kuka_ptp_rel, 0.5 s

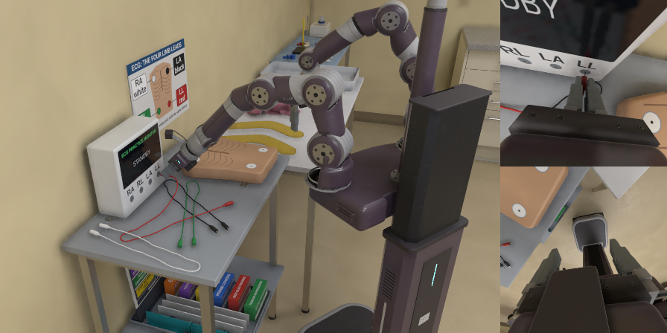R joints -38 14 7 107 0 52 38, 348 34 198, 0 0 -100, 0 -100 0, 94. L joints 29 12 76 49 -106 7 -67, 535 482 62, 55 44 -71, 62 -78 0, 11. Torso joints 697. Base. Camera -763 977 805, 74 -48 -47, -54 -84 -1

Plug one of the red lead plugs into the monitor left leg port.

R: PTP_REL {A1 0.01, A2 0.18, A3 -0.03, A4 -0.18, A5 0.00, A6 0.07, A7 -0.01}
L: PTP_REL {A1 0.18, A2 4.80, A3 -5.65, A4 0.69, A5 1.14, A6 -0.18, A7 -1.28}
L: GRIP(0.0)
